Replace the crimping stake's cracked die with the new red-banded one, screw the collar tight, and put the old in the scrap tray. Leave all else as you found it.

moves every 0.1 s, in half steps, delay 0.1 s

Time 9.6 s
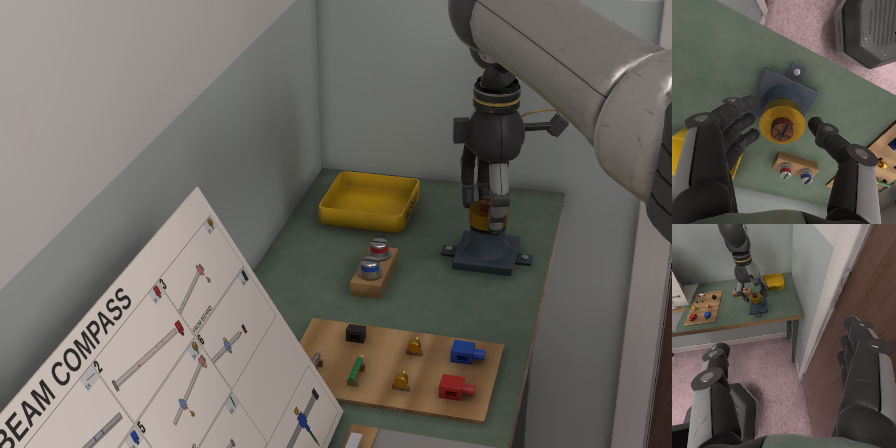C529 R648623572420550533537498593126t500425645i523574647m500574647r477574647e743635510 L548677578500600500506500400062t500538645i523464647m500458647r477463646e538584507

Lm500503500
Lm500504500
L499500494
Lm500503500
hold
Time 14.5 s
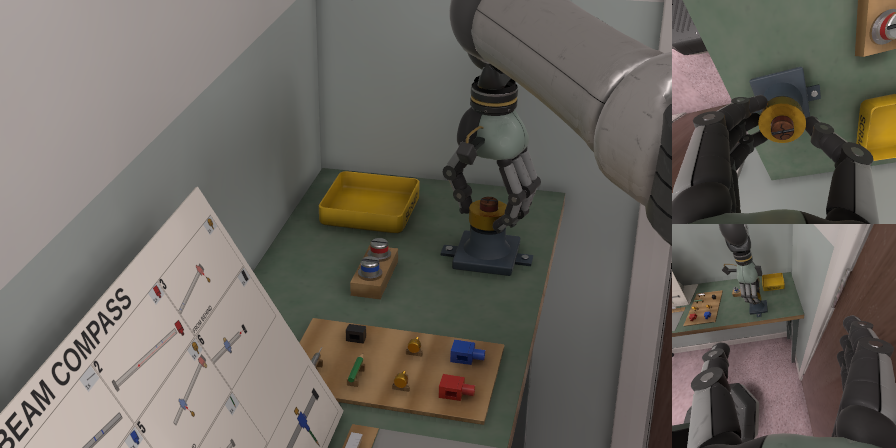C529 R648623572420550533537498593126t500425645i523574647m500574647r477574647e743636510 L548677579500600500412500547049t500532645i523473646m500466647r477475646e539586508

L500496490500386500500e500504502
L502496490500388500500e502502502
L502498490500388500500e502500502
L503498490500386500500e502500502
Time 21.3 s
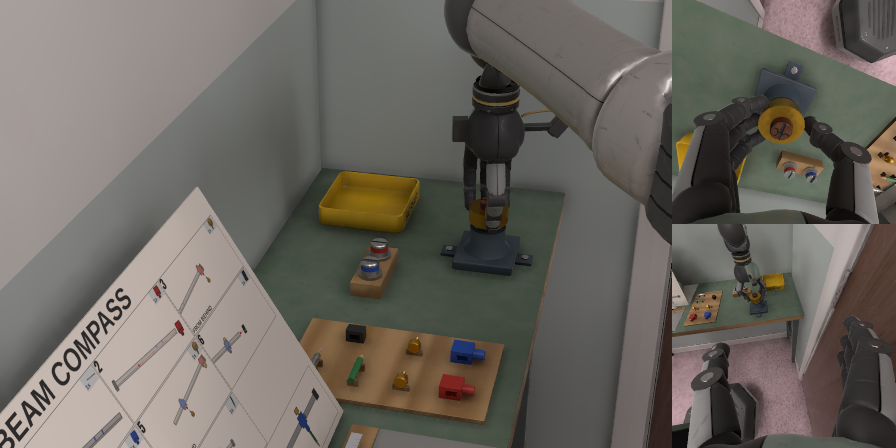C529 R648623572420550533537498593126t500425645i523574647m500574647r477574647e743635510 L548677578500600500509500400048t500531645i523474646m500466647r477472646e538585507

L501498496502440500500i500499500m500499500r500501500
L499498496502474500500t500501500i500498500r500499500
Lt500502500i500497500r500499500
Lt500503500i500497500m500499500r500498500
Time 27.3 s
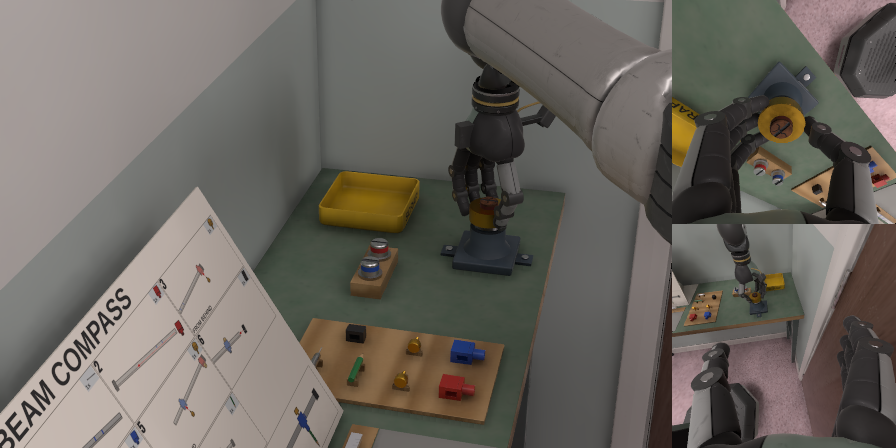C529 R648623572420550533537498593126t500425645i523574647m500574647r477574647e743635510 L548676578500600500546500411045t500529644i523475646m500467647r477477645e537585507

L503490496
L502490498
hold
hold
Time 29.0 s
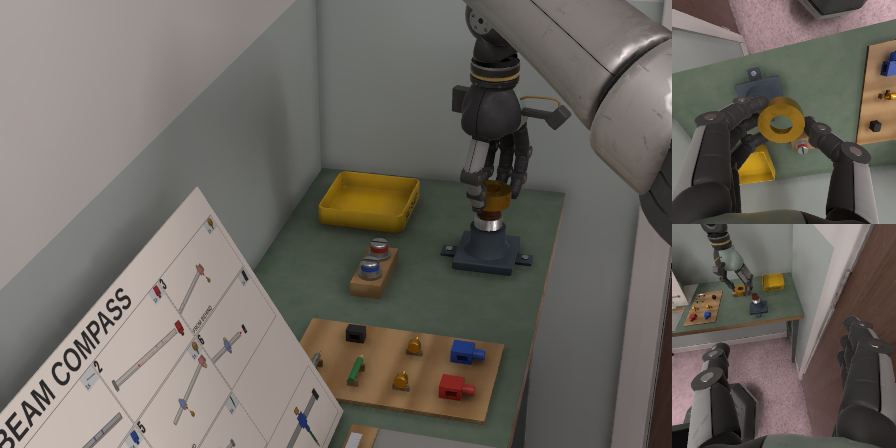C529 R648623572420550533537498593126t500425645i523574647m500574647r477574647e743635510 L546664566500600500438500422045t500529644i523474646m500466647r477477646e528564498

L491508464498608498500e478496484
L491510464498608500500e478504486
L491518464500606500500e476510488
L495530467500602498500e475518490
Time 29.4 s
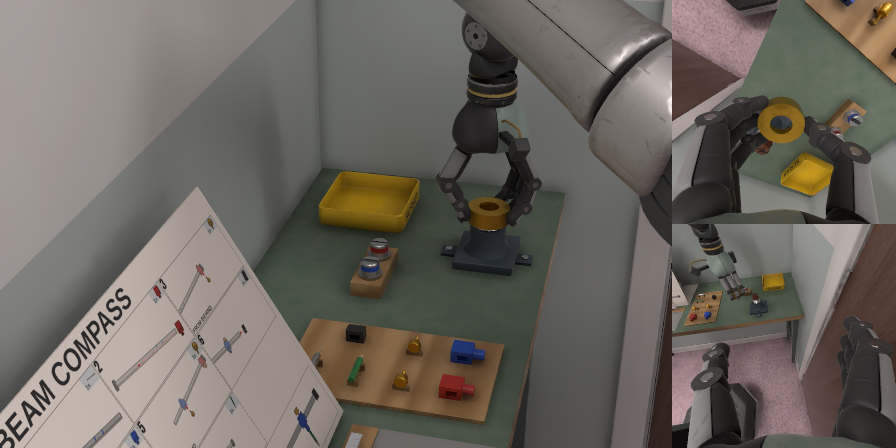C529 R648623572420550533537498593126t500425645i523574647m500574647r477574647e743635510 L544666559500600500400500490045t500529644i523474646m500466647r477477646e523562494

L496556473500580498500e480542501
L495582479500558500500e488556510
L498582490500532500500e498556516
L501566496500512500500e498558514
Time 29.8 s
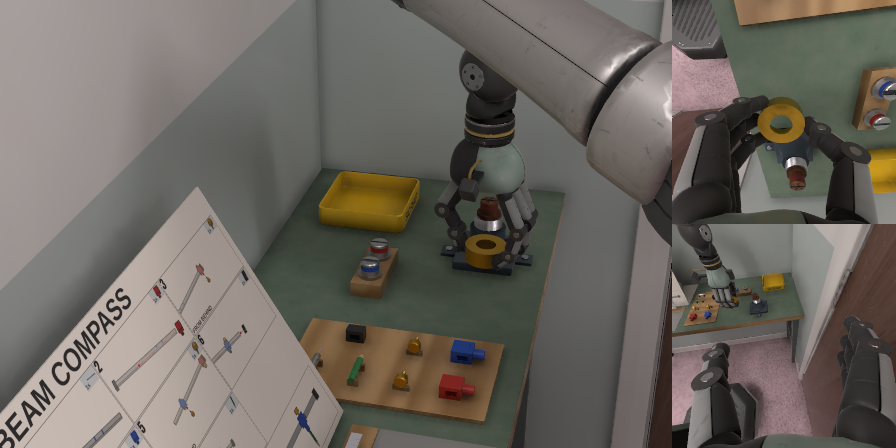C529 R648623571420550533537498593126t500425645i523574647m500574647r477574647e743635510 L543679553500600500413500549045t500529644i523474646m500466647r477477646e518569493

L500548498e498548510
L499532496t500480494i500509498m500517496r500506498e499534506
L498514498t500493498i500503499m500506499r500502499e503512505
Lt500501500i500499500m500499500r500499500e502506502
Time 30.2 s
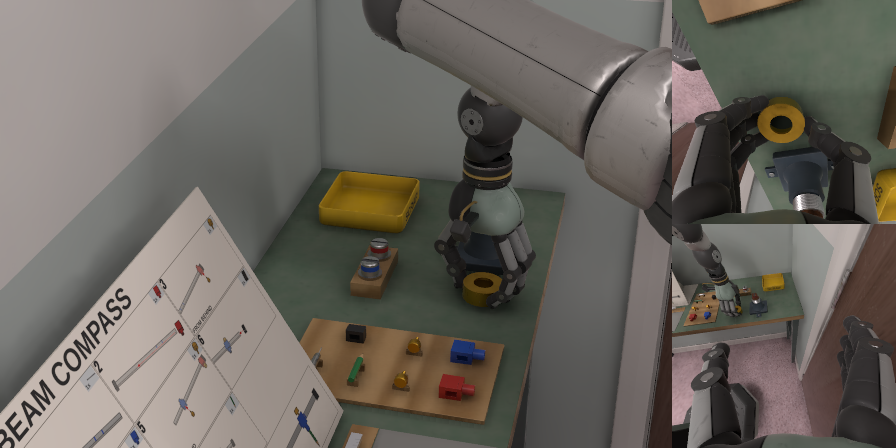C529 R648623572420550533537498593126t500425645i523574647m500574647r477574647e743635510 L543690553500600499415500553045t500529644i523474646m500466647r477477646e517579495

hold
Li500499500m500499500r500499500
Lt500500499i500499500m500499500r500499500
Lt500502500i500497500m500497500r500496500
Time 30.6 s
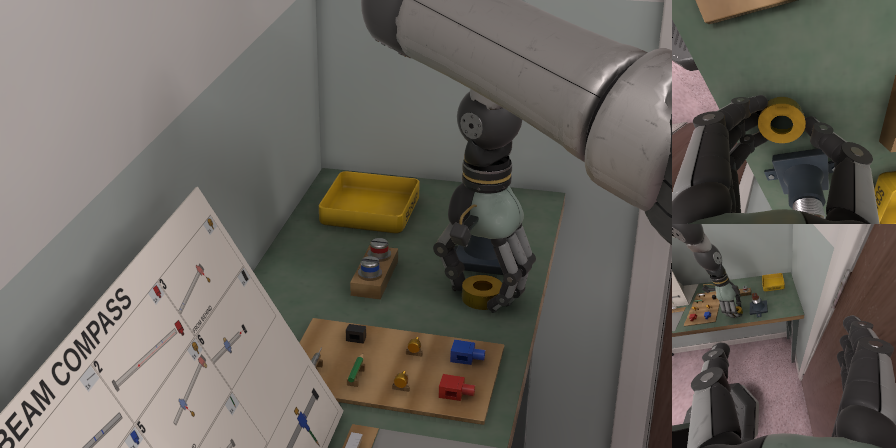C529 R648623572420550533537498593126t500425645i523574647m500574647r477574647e743635510 L543691553500600499415500553050t500531644i523472646m500464647r477476646e517579495

Lt500507500i500491500m500493500r500489501
Lt500510500i500488500m500491500r500485501
Lt500507500i500492500m500491499r500489500
Lm500493499r500495500
Lm500499500
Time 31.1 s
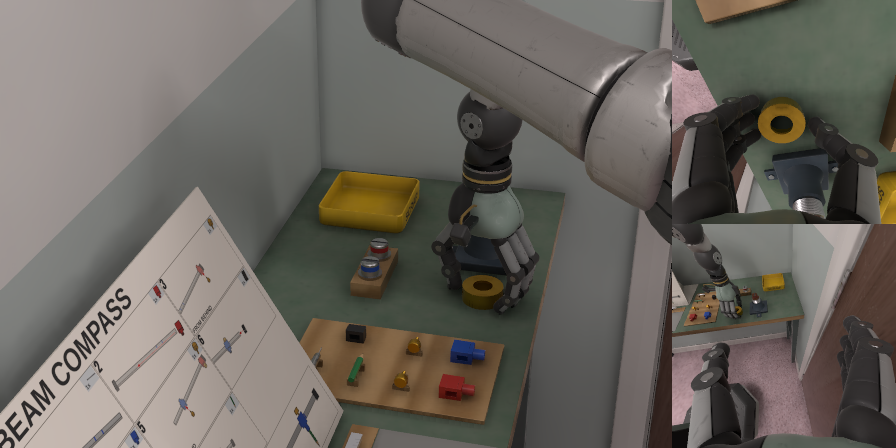C529 R648623572420550533537498593126t500425645i523574647m500574647r477574647e743635510 L543691553500600500415500553064t500539644i523463646m500457647r477463646e517579495

L500500498m500503500
Lm500505500
Lm500505500
Lm500505500
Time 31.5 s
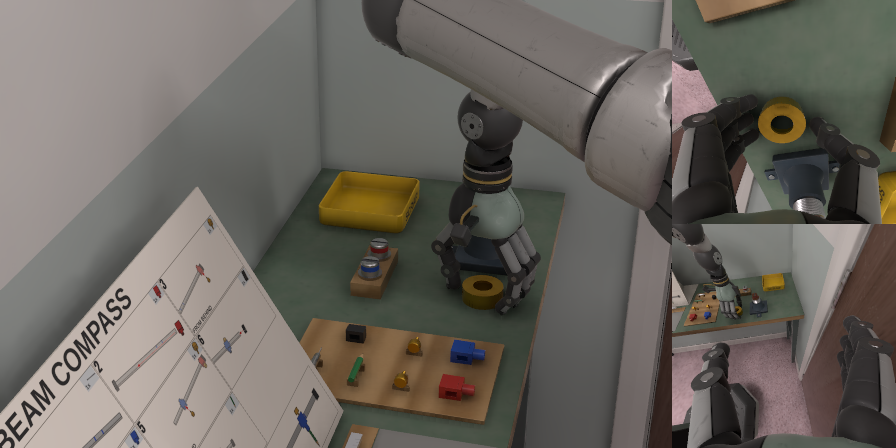C529 R648623572420550533537498593126t500425645i523574647m500574647r477574647e743635510 L543691553500600500415500553065t500540644i523462646m500457646r477462646e517579495

hold
L500490498
L500476498
L498456500502506500500
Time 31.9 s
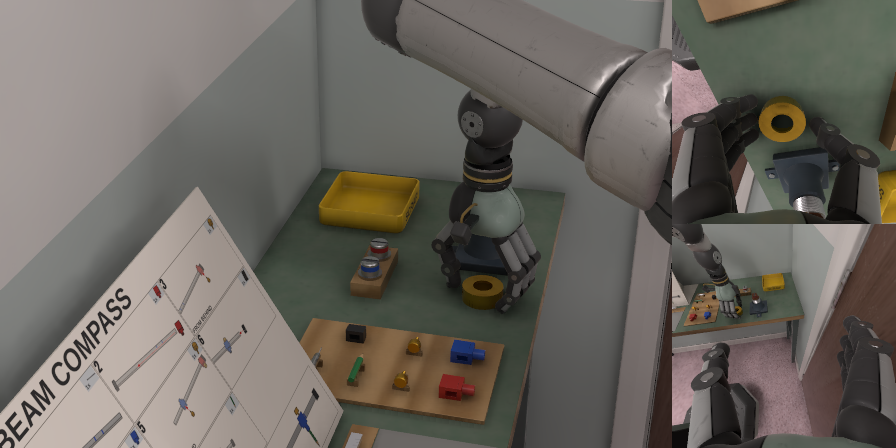C529 R648623572420550533537498593126t500425645i523574647m500574647r477574647e743635510 L543690553500600500415500553061t500540644i523462646m500461646r477462646e517579495

L498436498502514500500
L500424500504532501500
L501424504508558503500e503436482
L501430508511576506500e507436483
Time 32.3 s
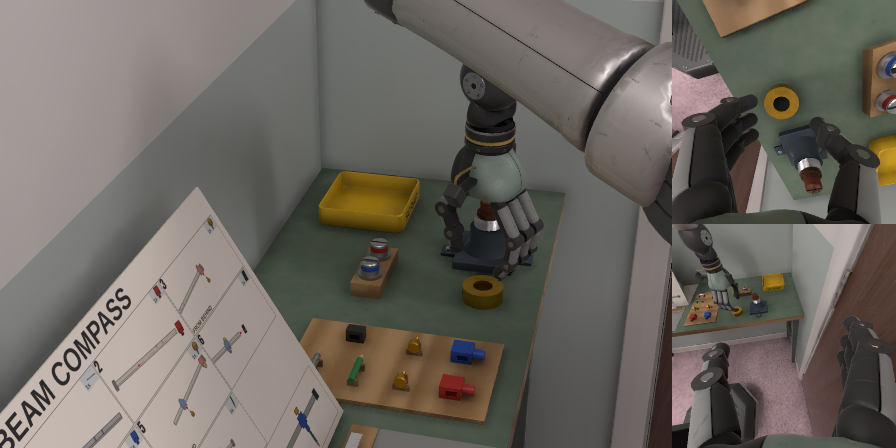C529 R648623572420550533537498593126t500425645i523574647m500574647r477574647e743635510 L544676554500600503426498567061t500540644i523462646m500461646r477462646e516571492

L503438509511578506500e507444483
L501452506509566505500
L499466504505546505500
L500480502504528503500
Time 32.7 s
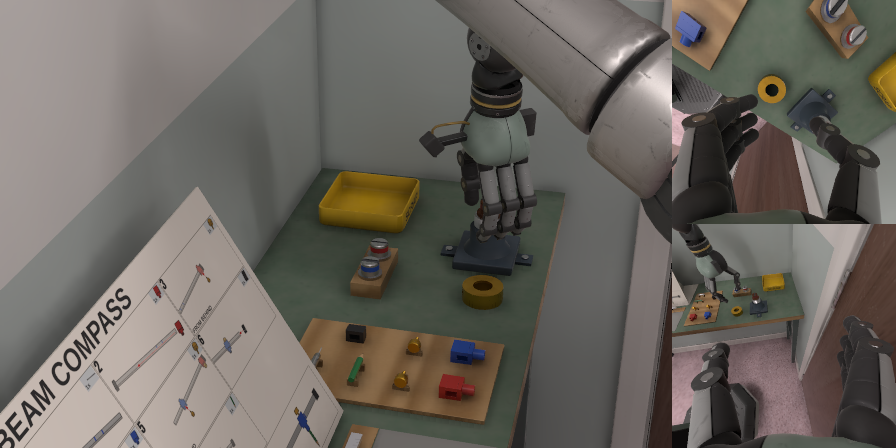C529 R648623572420550533537498593126t500425645i523574647m500574647r477574647e743635510 L544664556498599511470489595061t500540644i523462646m500461646r477462646e517558488

hold
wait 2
Lt500502501i500496501m500499501r500496501
Lt500511503i500483502m500490502r500483502
Lt500520504i500463499m500478503r500463499
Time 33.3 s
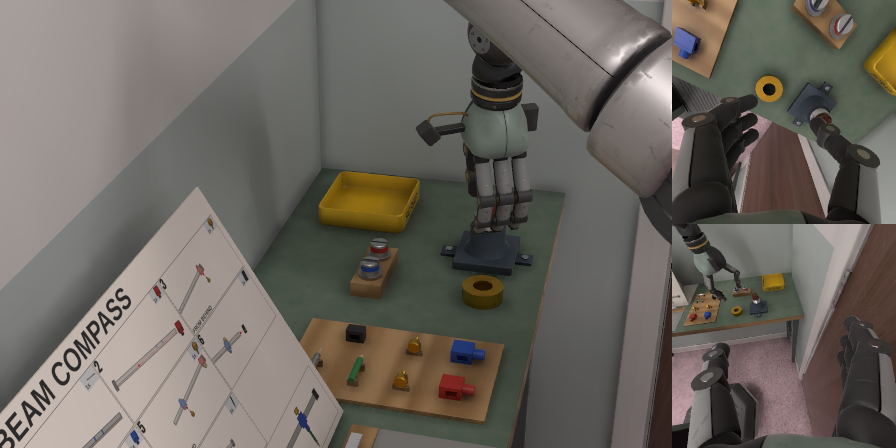C529 R648623572420550533537498593126t500425645i523574647m500574647r477574647e743635510 L544663557498599512478488597061t500540644i523462646m500461646r477461647e517556487

Lt500528501i500444485m500473500r500444485
Lt500525499i500458485m500474498r500458485
Li500471484r500472484
Lt500510498i500487490r500488491
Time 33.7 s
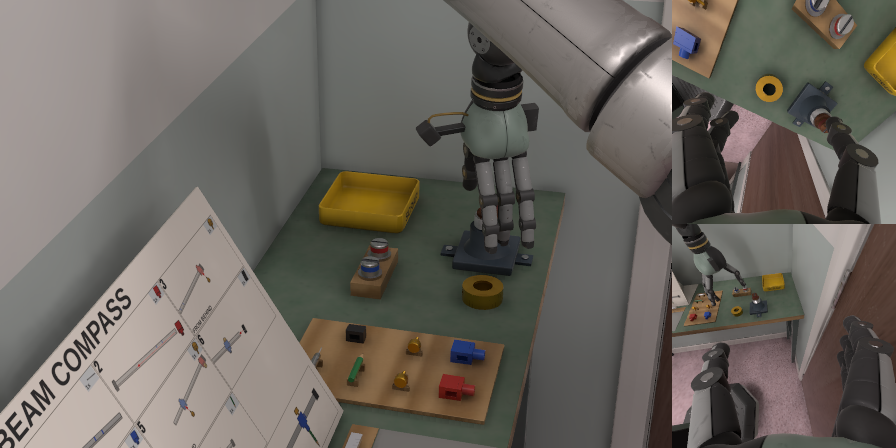C529 R648623572420550533537498593126t500425645i523574647m500574647r477574647e743635510 L544663557498599512478488597113t500565648i523411639m500434648r477411639e517556487

Lt500507498r500493494
Lt500504499i500498498r500496497
L500498500502504502500t500498499m500503500
L501500504504514503500t500493500m500507500e496512501
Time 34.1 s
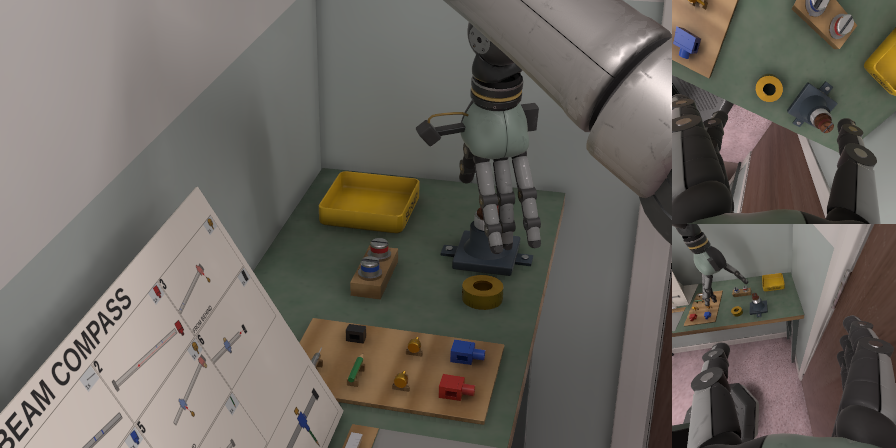C529 R648623572420550533537498593126t500425645i523574647m500574647r477574647e743635510 L544663557498599512478488597126t500576645i523401632m500426647r477398630e517556487

L503500507507526505500t500490500m500510500
L502502510511536508500t500490499m500510499
L503504517515548510500t500491499m500510499
L505506523516560515500t500492499m500510499
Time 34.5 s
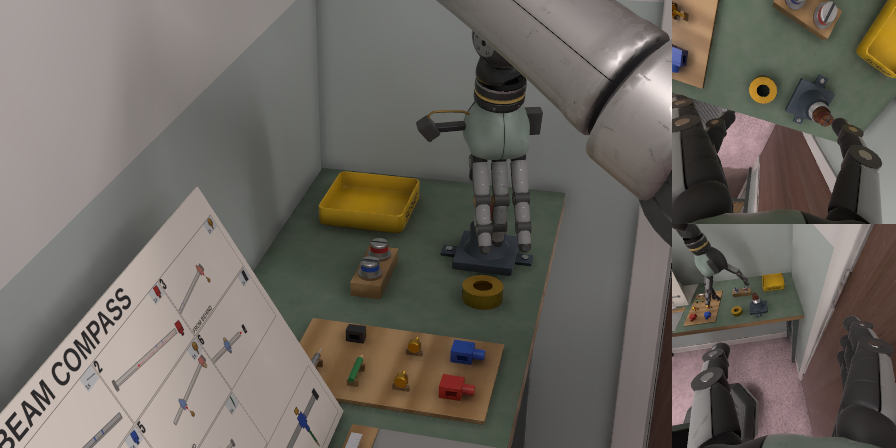C529 R648623572420550533537498593126t500425645i523574647m500574647r477574647e743635510 L545663559497598517496482598112t500566646i523400632m500437647r477397629e516557487

L506506527517568521500t500494500m500511500e497510504
L508506529520574525500t500494500m500511500e490520502
L508508529522576528500t500493500m500512501e482534501
L508510529519576531500t500492499m500512500e482538501
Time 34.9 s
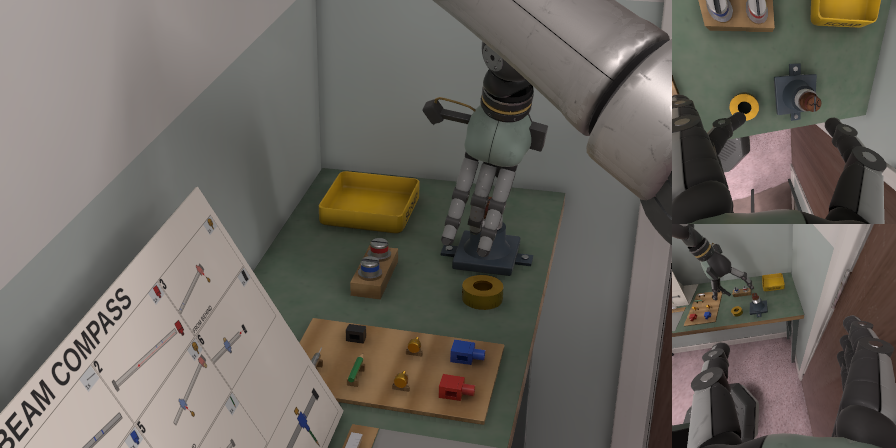C529 R648623572420550533537498593126t500425645i523574647m500574647r477574647e743635510 L546665566495595532546474585091t500558645i523400632m500449646r477397629e516559487

L508508529519572535500t500492500m500512500e491528505
L508506528519566535500t500491500m500512500e491524503
L507506523517558535500t500491500m500512500e495518503
L505506519514548530500t500491500m500511500e499512504
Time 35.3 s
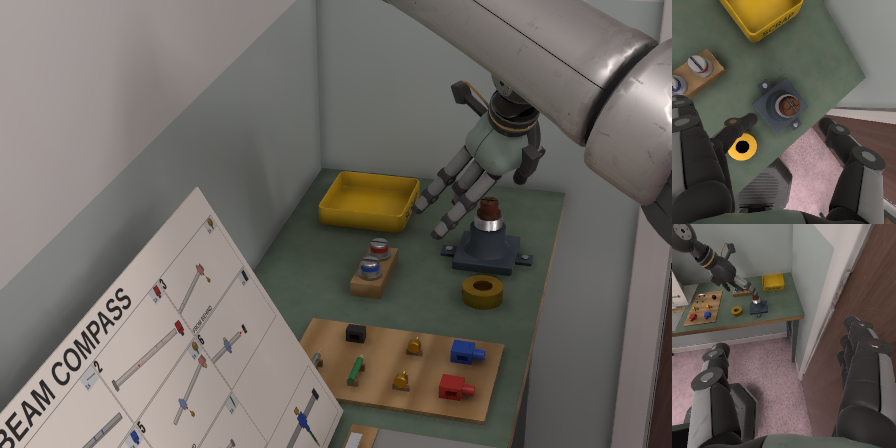C529 R648623572420550533537498593126t500425645i523574647m500574647r477574647e743635510 L548666573493587548588483545070t500550645i523400632m500463647r477397629e513565487

L504504515510536524500t500491500m500505500e495520503
L503502509507526517500t500491500m500504500e494520501
L499500504504516511500t500490500e498510502
L500498500t500489500m500502500
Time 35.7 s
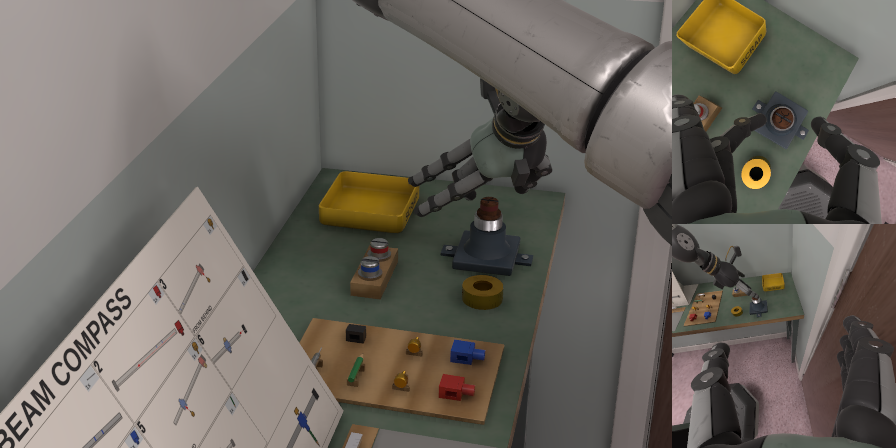C529 R648623572420550533537498593126t500425645i523574647m500574647r477574647e743635510 L549668577492582557599498517051t500540645i523400632m500472647r477397629e512568488

Lt500498499m500505499
Lt500490498i500500499m500517495r500502502
Lt500498500i500497497m500500501r500500499
L498506498t500496500i500497497m500496501
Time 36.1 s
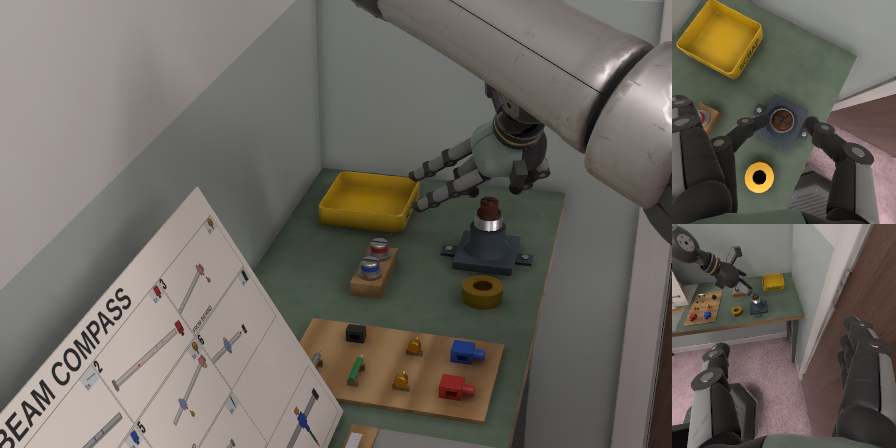C529 R648623572420550533537498593126t500425645i523574647m500574647r477574647e743635510 L549667577492581558599500514037t500533645i523400632m500478645r477398629e512568488

L498518500t500498501i500497498
L498526502i500496496m500503500r500498498
L500526500t500496500m500505500
L500520498t500495500
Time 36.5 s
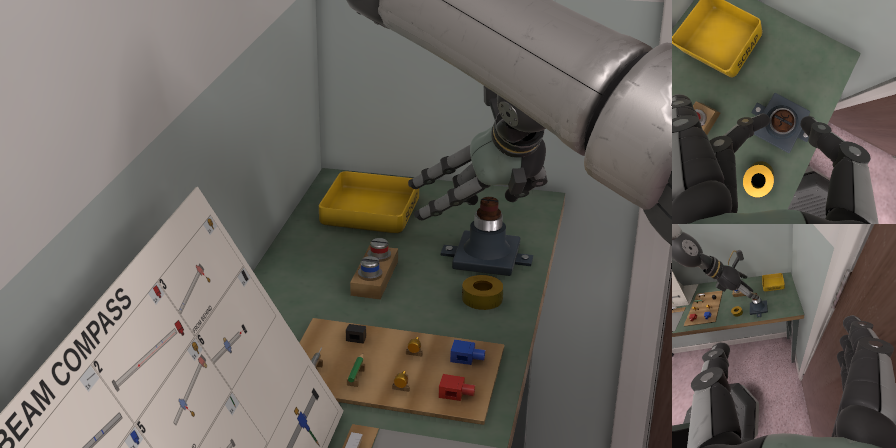C529 R648623572420550533537498593126t500425645i523574647m500574647r477574647e743635510 L548671578492581558599500514035t500529645i523400632m500476646r477401632e512570489

Lt500495500m500504500
L498500498t500495500m500505500
Lt500495500m500499500
Lt500495500m500499500
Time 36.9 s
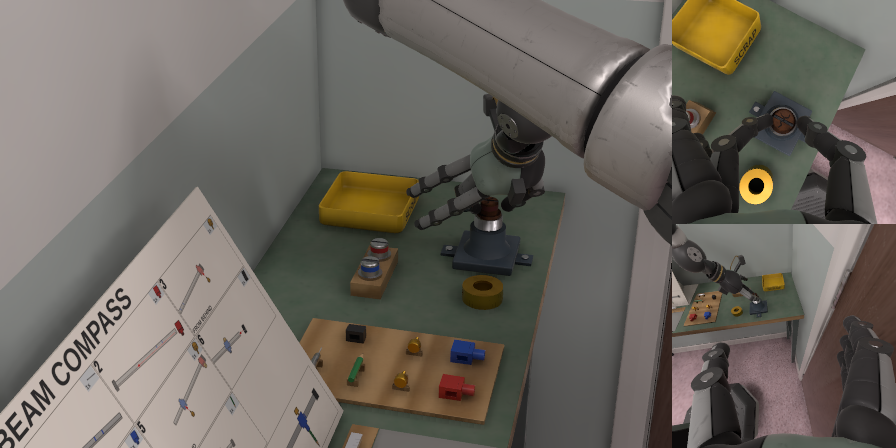C529 R648623572420550533537498593126t500425645i523574647m500574647r477574647e743635510 L549674578491581558599500514026t500524645i523398629m500481647r477401633e512572490

Lt500495500
Lt500495500
Lt500495500
Lt500496499i500500501m500508498
L498490498t500487494i500503503m500523490r500499499
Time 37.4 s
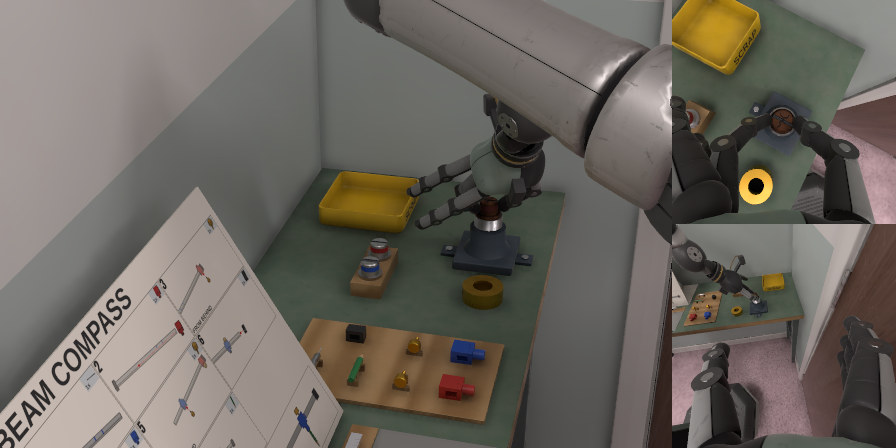C529 R648623572420550533537498593126t500425645i523574647m500574647r477574647e743635510 L549674578492581558599500514021t500518645i523398629m500479647r477401632e512572490

L498474498t500479489i500506505m500536481r500502502
L486458500500496500500t500476487i500506505m500537479r500505504
L463450502498486500500t500476488i500506505m500537479r500506504
L438464509496476499500i500506505m500538479r500506504
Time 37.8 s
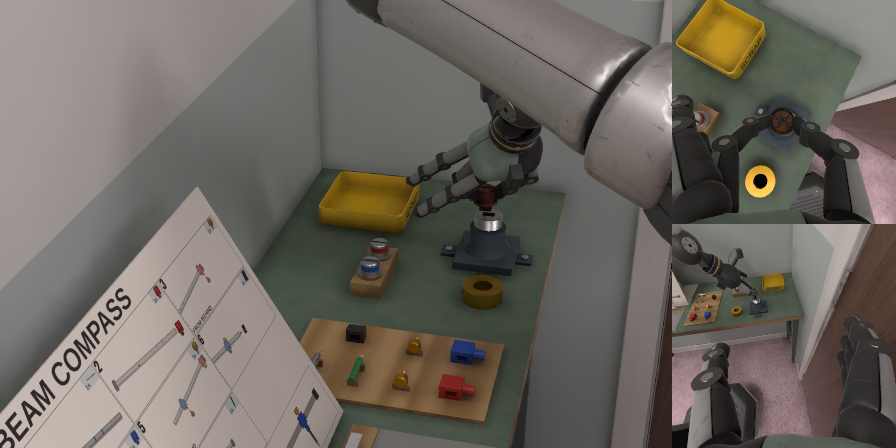C529 R648623572420550533537498593126t500425645i523574647m500574647r477574647e743635510 L546668578490581557599500517017t500516644i523403633m500481646r477405636e512570488

L417494514496470499500t500478489i500507505r500506504
L406520516498466500500i500507505r500507504
L400530517500464500500i500507504r500507504
L403530515500464500500i500507504r500506503
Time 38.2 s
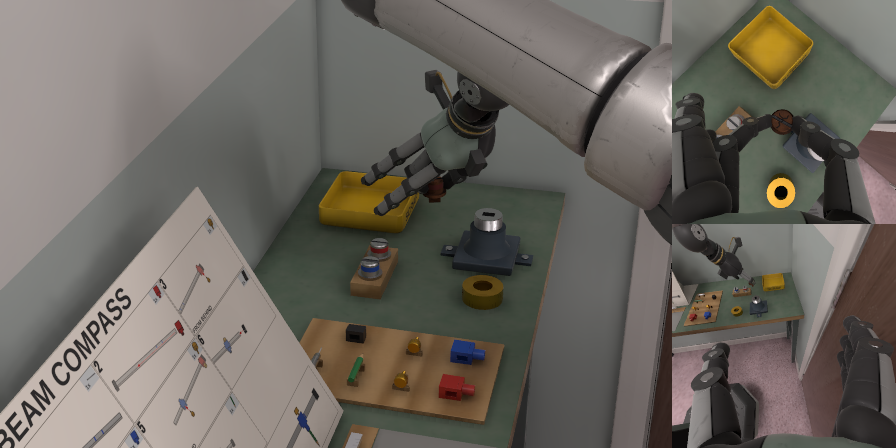C529 R648623572420550533537498593126t500425645i523574647m500574647r477574647e743635510 L528668581478583552592500539017t500516644i523410639m500481646r477413641e511570487

L401530515502462502500i500506503r500506503
L408532516504464503500i500506503r500505503e506550515
L409538514504466503500i500506503r500505502e507560519
L427542511504474503500
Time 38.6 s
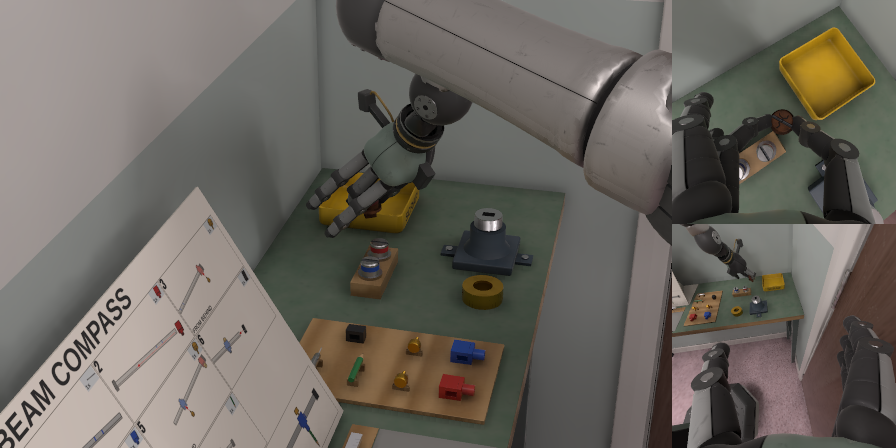C529 R648623572420550533537498593126t500425645i523574647m500574647r477574647e743635510 L507676585464582544578500562017t500516644i523417643m500481646r477419644e512578490

L452544507504482503500i500504502
L475542502
L492532499
L498520498502498500500t500488496i500501500m500521492
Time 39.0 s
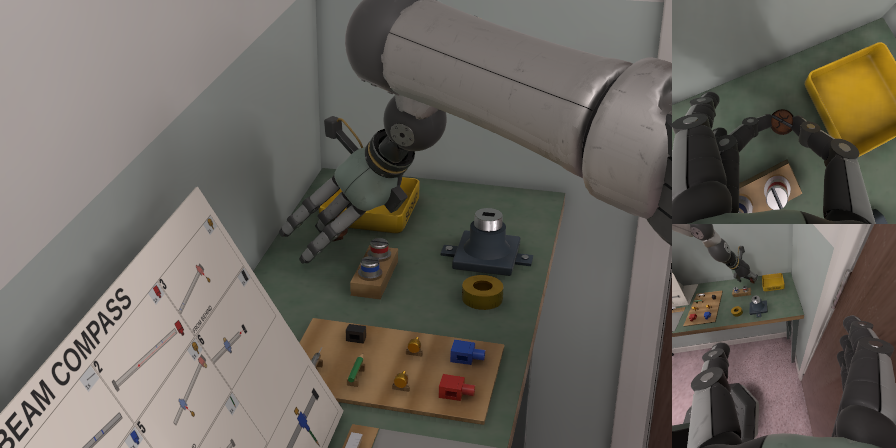C529 R648623572420550533537498593126t500425645i523574647m500574647r477574647e743635510 L497685586459581541571500571017t500516644i523422645m500481646r477422645e514587493

Lt500499500i500499499m500501500
L500500498t500501500m500499500
hold
Lt500501499i500499500m500500499
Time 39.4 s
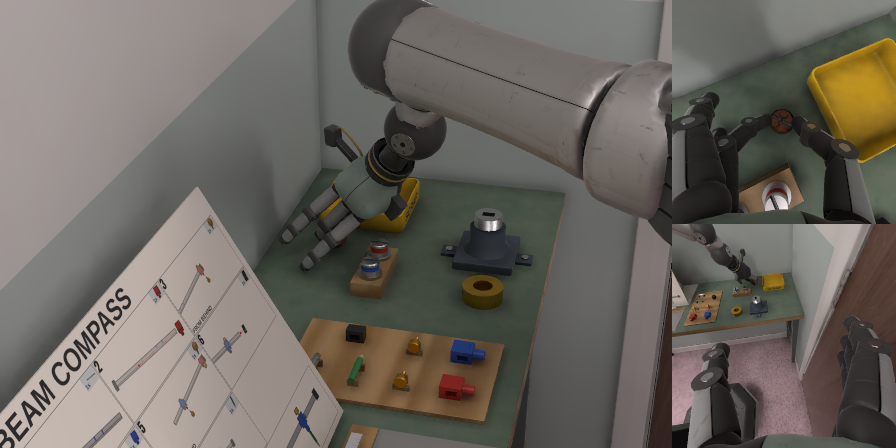C529 R648623572420550533537498593126t500425645i523574647m500574647r477574647e743635510 L497687586458581541570500571021t500517644i523421644m500479647r477422645e514590494

hold
Lt500505500i500498500m500496500r500498499
Lt500510500i500488494m500494500r500488494
Lt500509501i500486492r500483491
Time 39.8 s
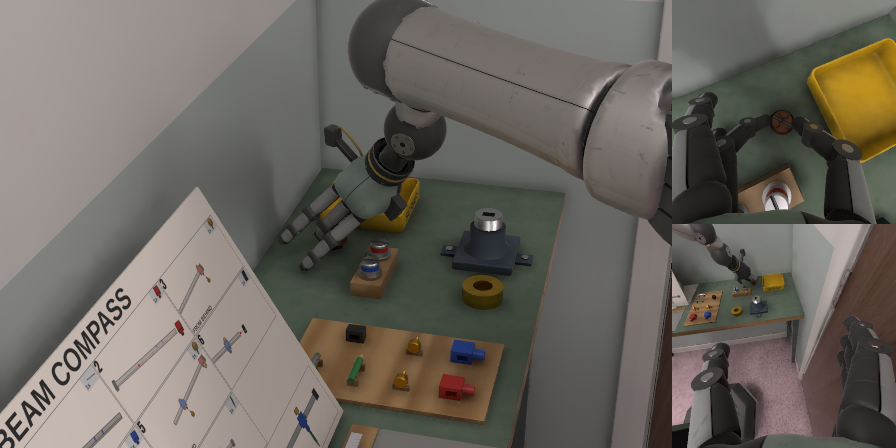C529 R648623572420550533537498593126t500425645i523574647m500574647r477574647e743635510 L497687586458581541570500571025t500520644i523419644m500477646r477421644e514590493

Li500485489m500498500
Lr500488491
L499486496i500492493
L501468496500502500500i500494495
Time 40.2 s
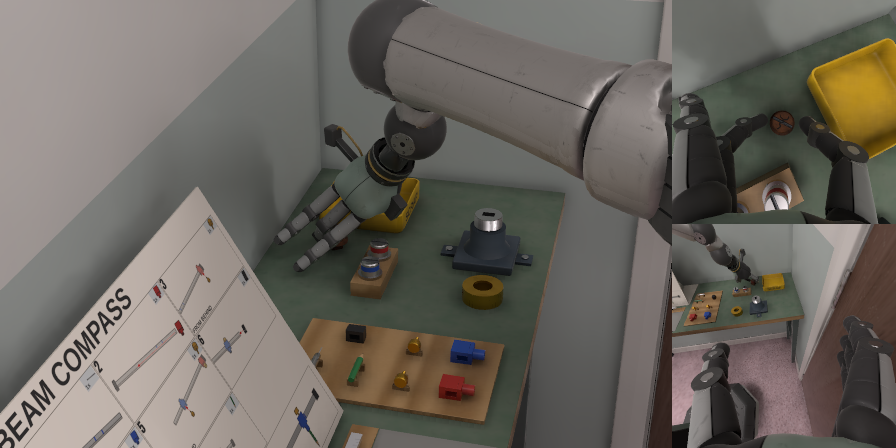C529 R648623572420550533537498593126t500425645i523574647m500574647r477574647e743635510 L497687586458581541570500571036t500527645i523407637m500474646r477404635e514589493

L508452485498510500500r500497497
L517446470496520499500r500496497
L530460452496534497500
L542480436498546498500
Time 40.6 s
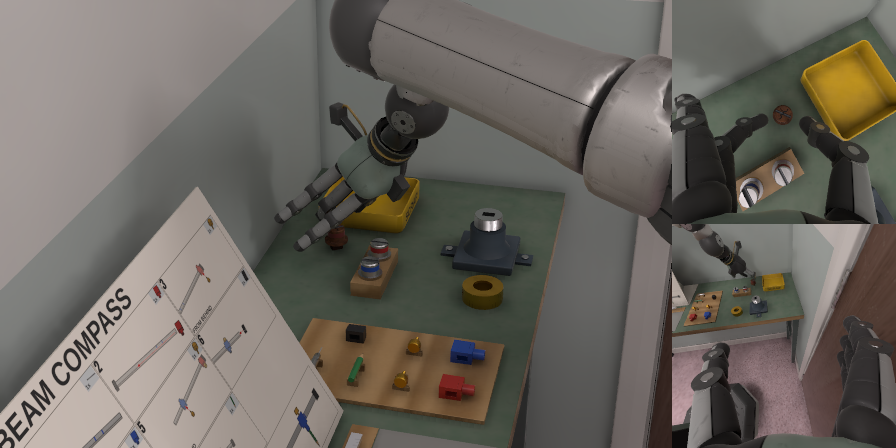C529 R648623572420550533537498593126t500425645i523574647m500574647r477574647e743635510 L500677583463582544577501563036t500528645i523404635m500474646r477404635e510582489

L547498430500550498500r500496496e435496421
L547500434502548498500r500496496e441510422
L536500447502538498500
L526500465502526500500
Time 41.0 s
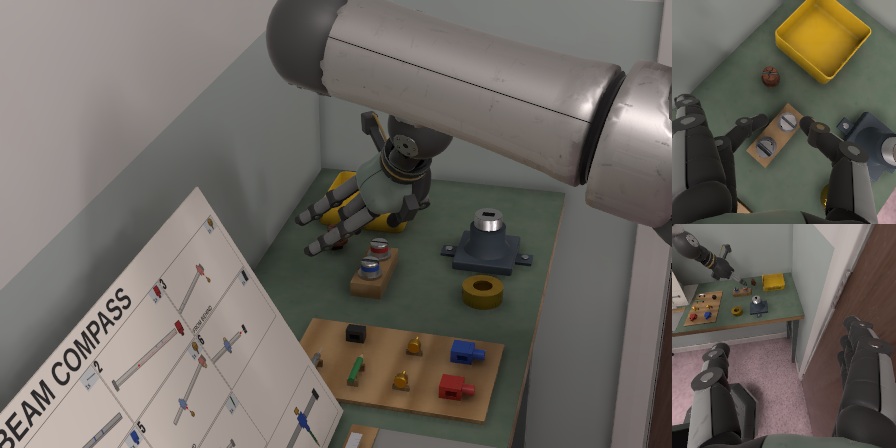C529 R648623571420550533537498593126t500425645i523574647m500574647r477574647e743636510 L510676569481582555594500533036t500528645i523404635m500474646r477402633e497579473

L515500482502514500500
hold
L500500498500502498500
L498500498
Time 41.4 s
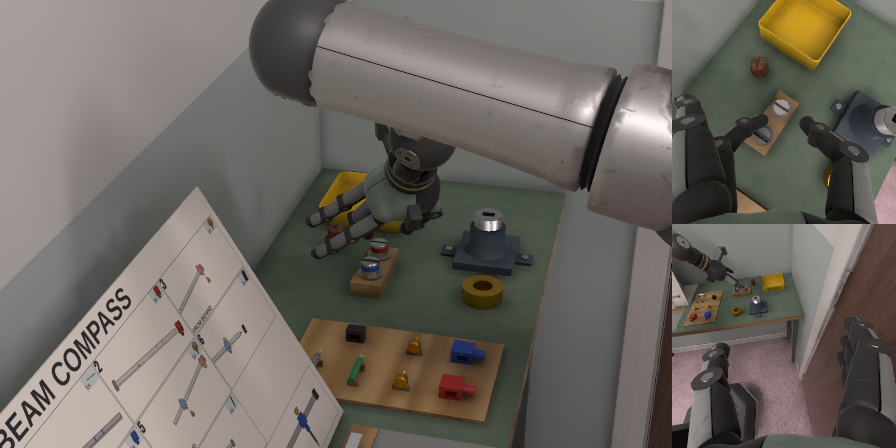C529 R648623572420550533537498593126t500425645i523574647m500574647r477574647e743635510 L513676566485581557597500524036t500528645i523404635m500474646r477402633e493579467

hold
hold
L495504505
L491512517
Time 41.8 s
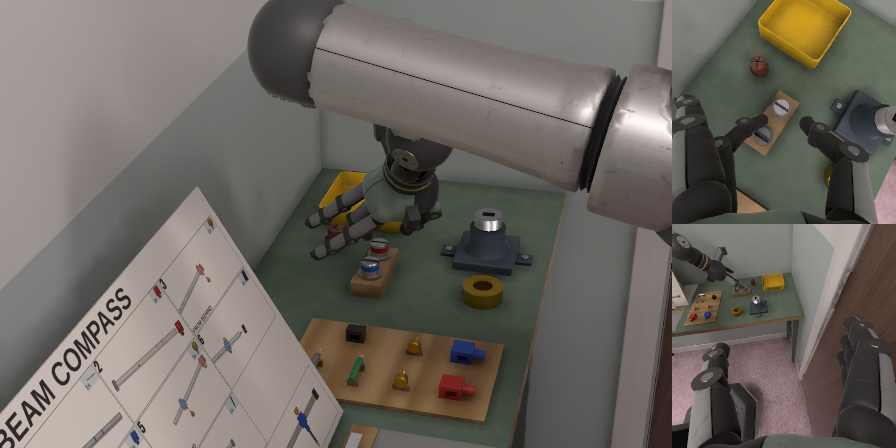C529 R648623572420550533537498593126t500425645i523574647m500574647r477574647e743635510 L513677566486581557597500524036t500528645i523404635m500474646r477402633e493579467

L488522523500498500500
L491528521t500499500i500493494m500501500
L495532509t500496500m500504500
L498528502t500495500m500505500
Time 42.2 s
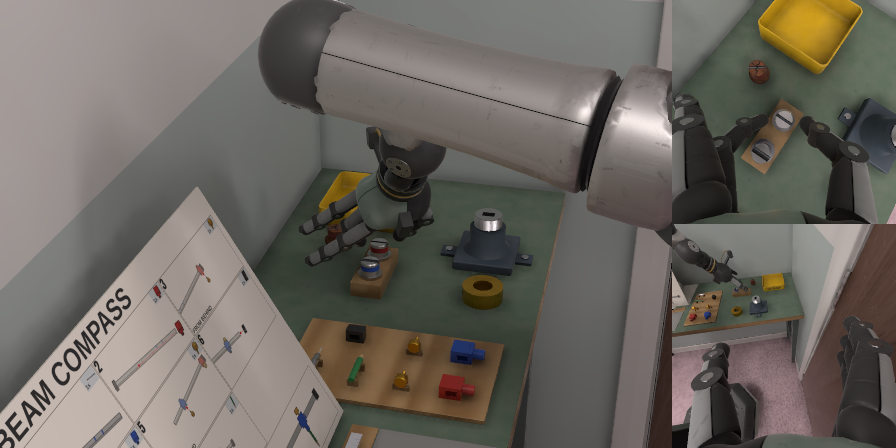C529 R648623572420550533537498593126t500425645i523574647m500574647r477574647e743635510 L511682571486581556597500525036t500527645i523402634m500474646r477402633e495582471

L500518498
Lt500496500m500505500
Lt500496500m500505500
Lt500496500
